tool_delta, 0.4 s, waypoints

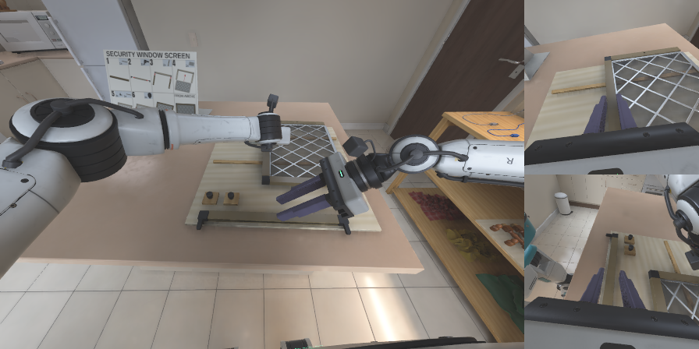R 50 350 239, -77 64 3, 3 0 100, 36. L 17 370 544, 2 64 77, 100 1 -3, 23. Base. Head -5 45. Camera 1316, 0 71 71, 100 0 0

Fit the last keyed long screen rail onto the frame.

R492501534500500500500 L500500499500500500477 B500500500 E501500
